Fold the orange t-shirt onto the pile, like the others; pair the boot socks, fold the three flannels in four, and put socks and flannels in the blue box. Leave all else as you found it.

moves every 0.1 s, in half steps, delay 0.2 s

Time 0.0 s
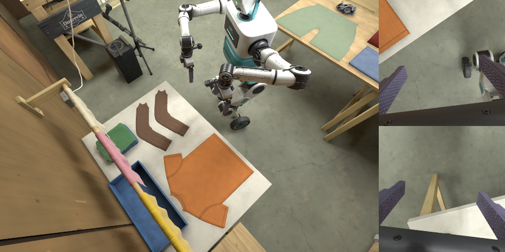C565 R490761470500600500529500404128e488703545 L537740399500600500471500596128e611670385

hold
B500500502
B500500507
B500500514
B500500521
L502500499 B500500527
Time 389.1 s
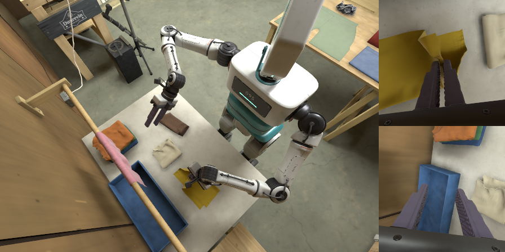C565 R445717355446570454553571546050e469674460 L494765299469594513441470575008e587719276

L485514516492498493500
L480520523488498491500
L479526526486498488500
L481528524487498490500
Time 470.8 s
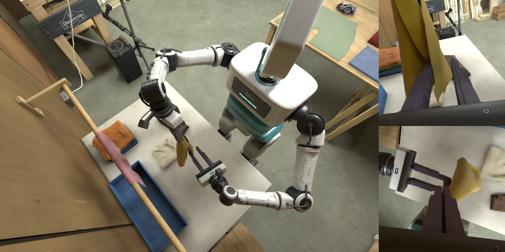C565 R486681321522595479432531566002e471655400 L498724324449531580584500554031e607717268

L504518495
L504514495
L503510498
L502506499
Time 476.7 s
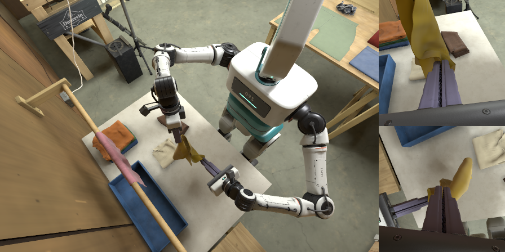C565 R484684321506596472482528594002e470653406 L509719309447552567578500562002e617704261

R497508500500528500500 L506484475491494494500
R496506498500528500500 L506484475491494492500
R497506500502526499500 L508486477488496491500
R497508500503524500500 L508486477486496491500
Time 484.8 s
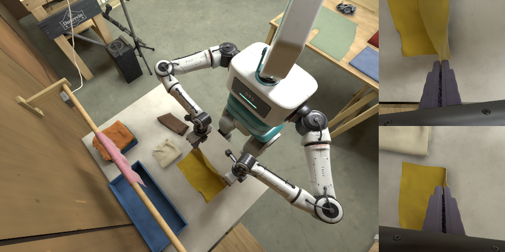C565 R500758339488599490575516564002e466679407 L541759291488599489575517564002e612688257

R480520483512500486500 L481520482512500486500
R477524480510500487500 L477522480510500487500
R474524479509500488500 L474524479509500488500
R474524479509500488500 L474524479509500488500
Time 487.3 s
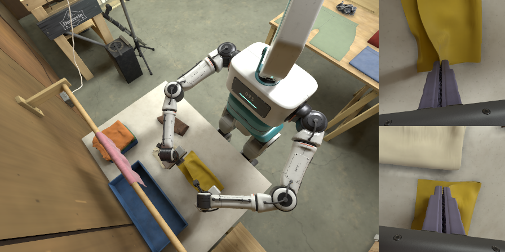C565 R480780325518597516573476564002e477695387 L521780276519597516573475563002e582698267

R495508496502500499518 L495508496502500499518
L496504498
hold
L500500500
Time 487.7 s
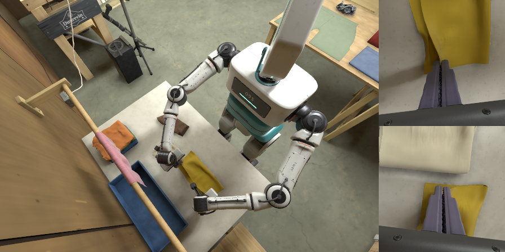C565 R478783324519597517573474563002e480697383 L519783274519597517573474563002e578700270

R500500500
hold
hold
hold
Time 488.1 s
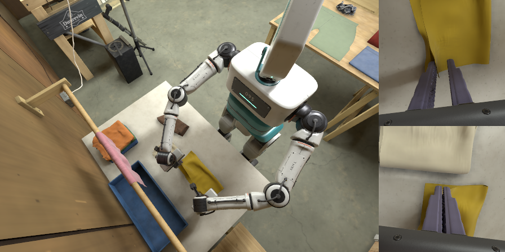C565 R478783324520597517573474563002e480697383 L519783274520596518573474563020e578700270

R500500500500500500524 L500500500500500500524
hold
hold
hold
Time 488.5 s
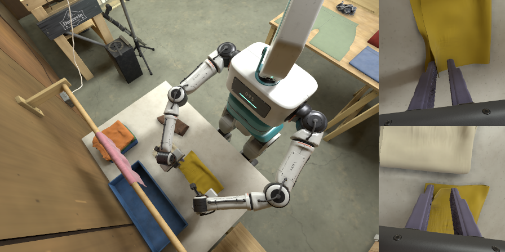C565 R478783324520597517573474563040e480697383 L519783274520596518573474563020e578700270

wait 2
L500498500
R499496498 L499494498
R495488496 L495488496e494486499
R492478493 L492480493
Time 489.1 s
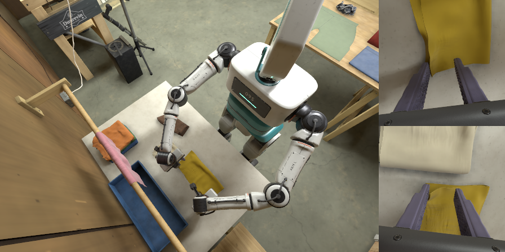C565 R478783324520597517573474563044e480697383 L519783274520596518573474563044e578700270

R491472492 L491472492
R491464492 L491464492
R492458493 L492458493
R494458495e494470499 L494458495
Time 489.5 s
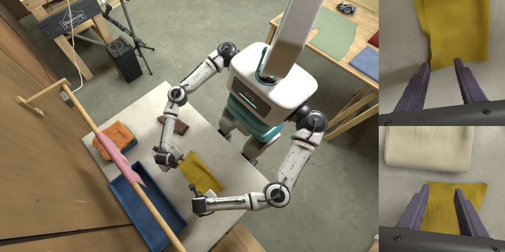C565 R477779323520597517573474563044e481695382 L517779273520596518573474563044e577697270

R496460498e493470500 L496460498
R497468500e495484506 L499468498
R500478500e496490505 L500476500
R500488500 L500488500
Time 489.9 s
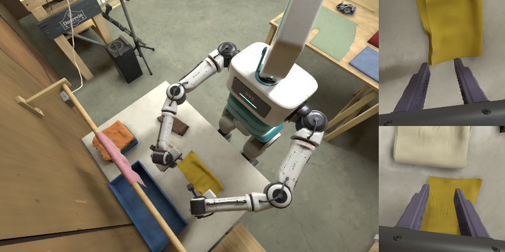C565 R475771321519597517573474563044e479689381 L516771272519596518573474563044e576693269

hold
hold
hold
hold
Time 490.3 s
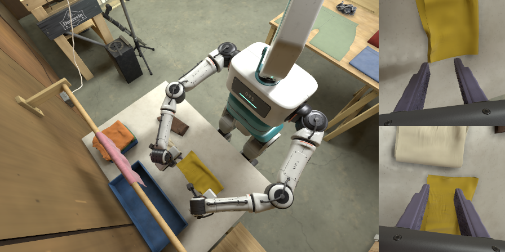C565 R475767321520597517573474563044e479688382 L516767271520596518573474563044e577691268

hold
R499498506498500501500 L498498507498496501500
R494494512498500504500 L492494516497490500500
R487488522495502506500 L485488526496480501500
R481484532493500508500 L477484537492470503500
R480482537493500508500 L475484544492466503500
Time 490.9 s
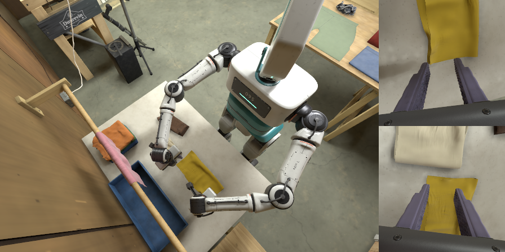C565 R475766323518597516573476564044e477687384 L515766273519597517571474566044e577691268

R482480536493500508500 L475486544492466503500
R482482536493500508500 L475490544492466503500
R482484536493500508500 L476492545492466503500e492490503
R482484536492500509500 L476494545494466502500
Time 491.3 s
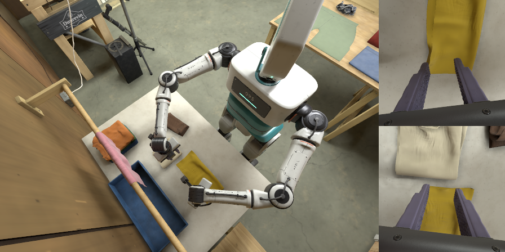C565 R471762330512599511575484564044e470684397 L510763282513598515553480582044e576691269

R483486538493500508500 L477496542494466502500
R483488538493500508500 L477498542492464503500
R483486535493500508500e489484548 L479498543492464503500
R483486535493502508500e491482552 L479498543492466503500
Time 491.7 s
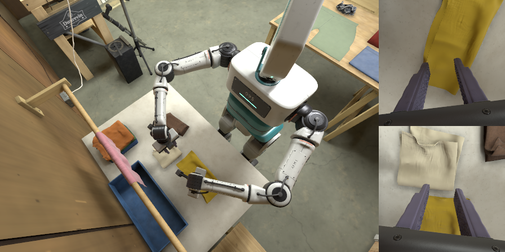C565 R467759337506600505576492565044e465681409 L506762290508599513534485593044e574689270

R485488536492502506500 L478500544492466503500
R484490539492500503500 L477504547492466503500
R484490539493500500500 L477508550491466502500
R483490540492500499500 L475510551493466500500
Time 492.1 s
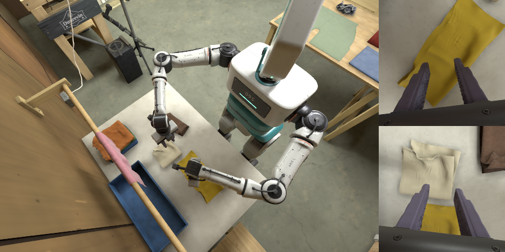C565 R463756345500600500576500565044e463678421 L501761300503600508508492599044e570690273

R484490542492500499500 L475514551492466503500
R485490541493500500500 L478518551492466503500
R486490538491500502500 L478520551492466503500e469506535
R486490538490500500500 L479522548492466503500e469506538
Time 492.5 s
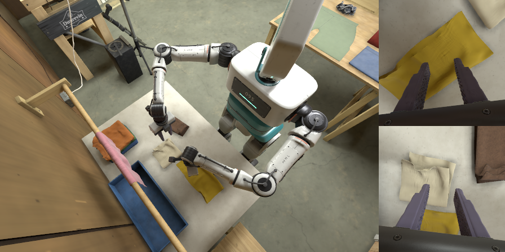C565 R459754355500600492576505564044e463678435 L495764312500600501479499598044e563691279

R487492537492500499500 L479522546492466503500e470508540
R489494533492500499500 L483524538492466503500
R491494529492502499500 L485526531492466503500
R494494525493502500500 L488528524492470503500
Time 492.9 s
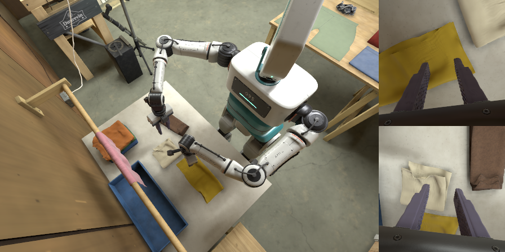C565 R457752362499599486576510564044e465678447 L491768321498600496458503591044e555693288

R493496520494500502500 L489528516495476504500
R495498516494500502500 L492532509497486502500
R495498514 L495536506
R497498510497500500500 L494536505
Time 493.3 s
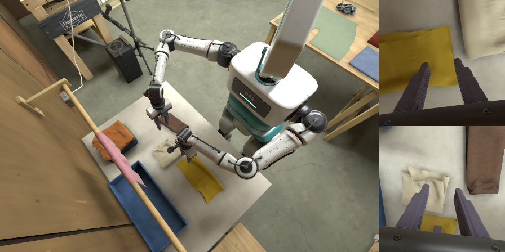C565 R455750369499598479577514563044e468678456 L487774328498599489436507576044e551696295

R499500508497500500500 L495536504
R499500506498500501500 L496532501
R498500504498500501500 L497526500
L499518498
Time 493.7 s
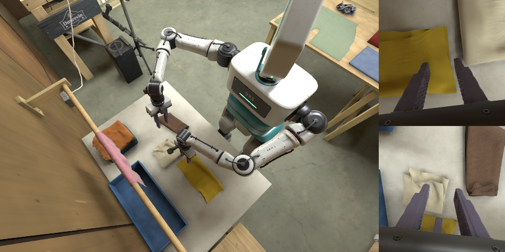C565 R454750371498597477577516562044e470678460 L486782329498599489434507575044e550700299

R501500502 L499510498
hold
L500502500
hold
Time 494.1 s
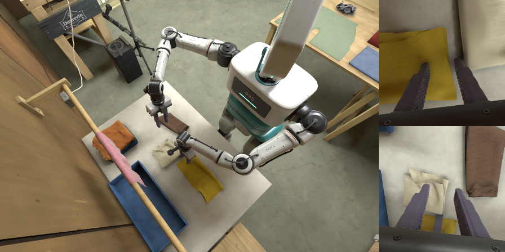C565 R454750372498597476577517562044e470678461 L486786329498599489434507575044e551703300

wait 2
L500504500
hold
L500506500
L500508500500500500495
L500508497
L504506495500500500490
L505506494499500498500
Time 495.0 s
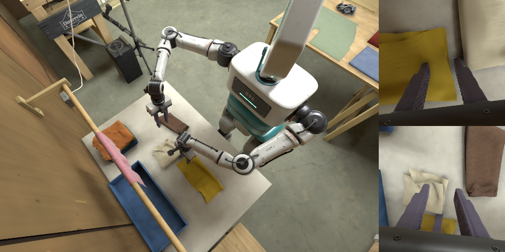C565 R454750372498597476577517562044e470678461 L486787329498599489434507575043e551703300

L507506490498500497493
L509506488
L509506488499500498493
L509506488
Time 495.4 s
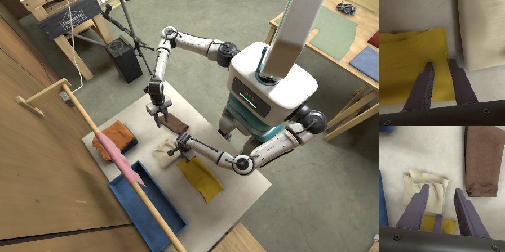C565 R454750372498597476577517562044e470678461 L486787329497599490435506576028e551703300

L509506488499500498494
L509506488
L507506490497500500495
L507506492
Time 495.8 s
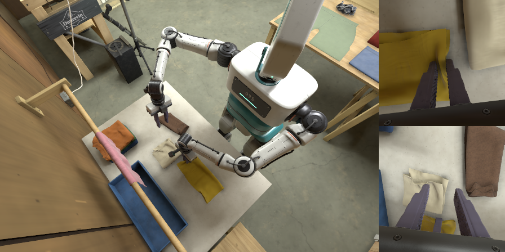C565 R454750372498597476577517562044e470678461 L487787327497599490435506576016e552703298

L505506494499500498497
L506506491
L506506491
L507506492
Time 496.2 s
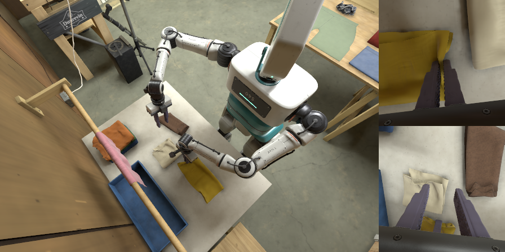C565 R454750372498597476577517562044e470678461 L488787326498599489435507576008e553703297

L507506492
hold
hold
hold
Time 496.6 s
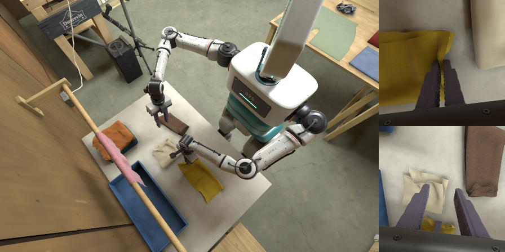C565 R454750372498597476577517562044e470678461 L489787325498599489435507576008e553703296

L502508496
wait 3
L502496496
L507490492
L510480487505500506495
L516470478510500510500
L520460473512502513500
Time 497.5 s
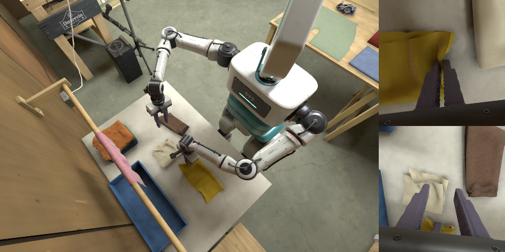C565 R454750372498597476577517562044e470678461 L489786325498599489435507576007e554703295

L520456473512502513500
L522458473514502512500
L522462476514502512500
L514478485
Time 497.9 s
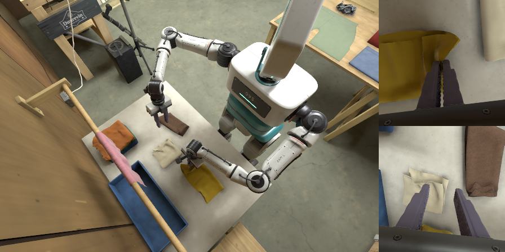C565 R454750372498597476577517562044e470678461 L493778319488599497435494576005e564700281

L504494495
L498500501
L498500501500500500500
R500500500
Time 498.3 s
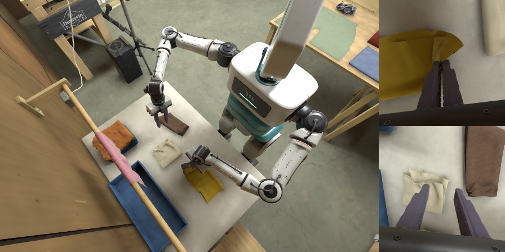C565 R454750372498597476577517562044e470678461 L496773316483598504437486576005e572699274

L500498497501500502500
L507484490509502508500
L516468481518504514500e559490459
L521462474520504517500
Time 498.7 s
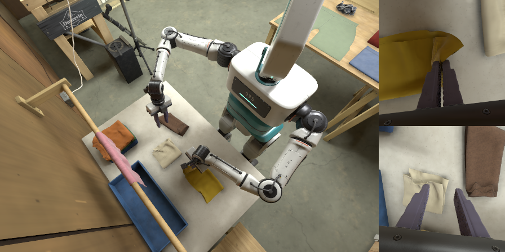C565 R454750372498597476577517562044e470678461 L496772316483598504437486576005e572699274

L521466472520504517500
L522474473519504516500
L522478473519504516500
L521482474519504516500
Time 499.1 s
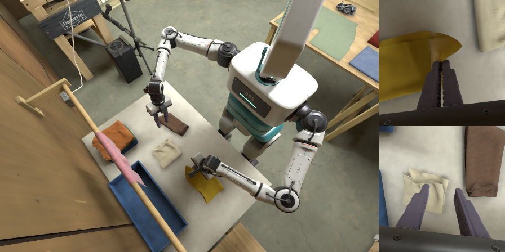C565 R454750372498597476577517562044e470678462 L500766311472595516441471575005e587698265

L521488474520502517500
L522496473520502517500
L521502472518504517500
L520510473518504517500
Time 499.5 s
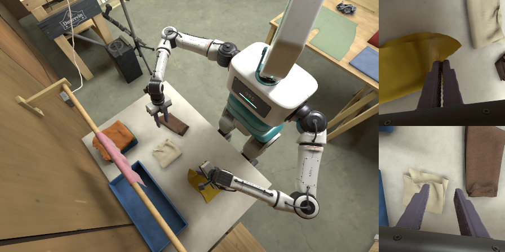C565 R454750372498597476577517562044e470678462 L504761306462588530448453571005e603700261

L520514473519502516500
L521518472519502516500
L522520473518502517500
L522522473519504518500
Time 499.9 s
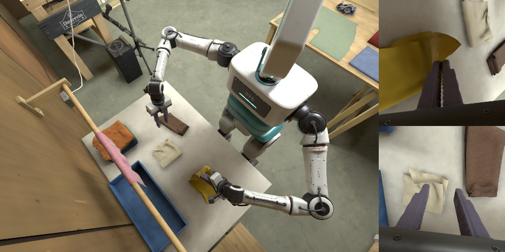C565 R454750372498597476577517562044e470678462 L510763299451575544457435563005e617703261

L521524472519504518500
L521526472518502517500
L521526474518502517500
L521526474518504517500
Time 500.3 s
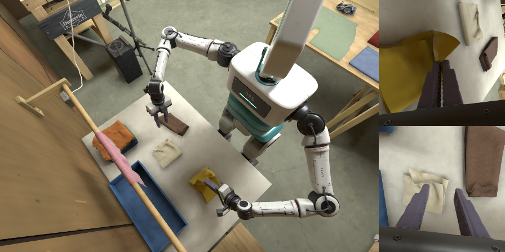C565 R454750372498597476577517562044e470678462 L514767292443561555468422554004e625708264

L520526473518504517500
L521528474519504516500
L519526476518502517500
L512516486510502510500
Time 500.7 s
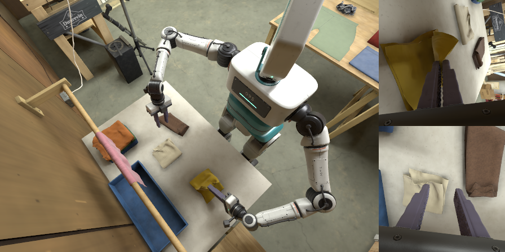C565 R454750372498597476577517562044e470678462 L519773286438546563479412543004e627716268

L505506496
L500500500500500500500
hold
hold
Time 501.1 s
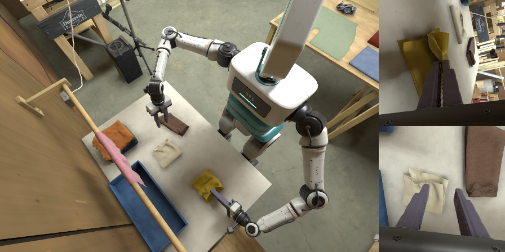C565 R454750372498597476577517562044e470678462 L522777283436535568487407536004e625721271

hold
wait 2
L502500496
L507500492
L508500491
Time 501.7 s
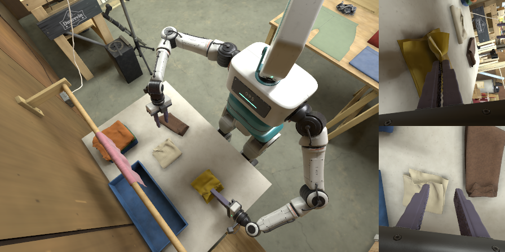C565 R454750372498597476577517562044e470678462 L522777283435535568487407536004e625721271

L508500491500500500512e504492495
L506498495
hold
hold
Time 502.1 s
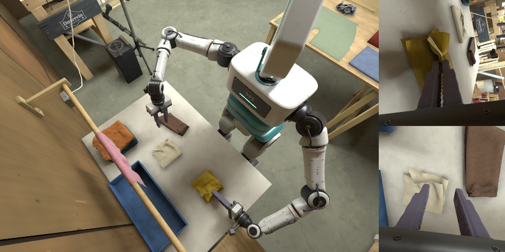C565 R454750372498597476577517562044e470678461 L524777281435535568487408536004e625720270

hold
hold
hold
L500498500
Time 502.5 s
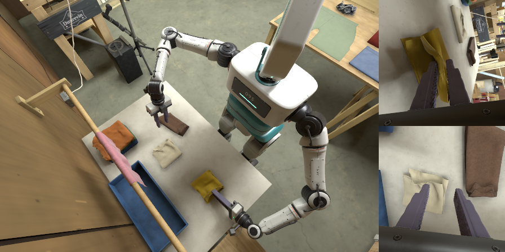C565 R454750372498597476577517562044e470678462 L524777281435535568487408536016e626720270

hold
L502498496
L504500495
L507500492
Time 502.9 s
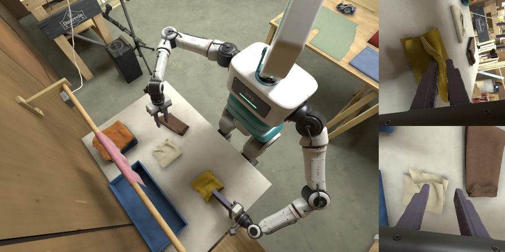C565 R454750372498597476577517562044e470678462 L524776281435535568487407535016e626720270

L510498490
L514498485
L514498482
L516498481
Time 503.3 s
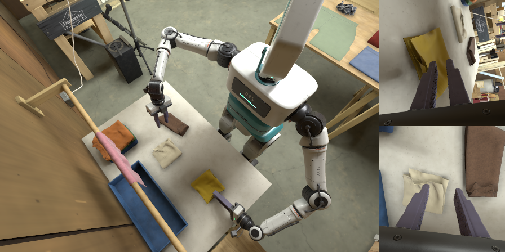C565 R454750372498597476577517562044e470678462 L526776279435535568487407536016e626719270

L516496481
L517496480
L517498480
L516498481
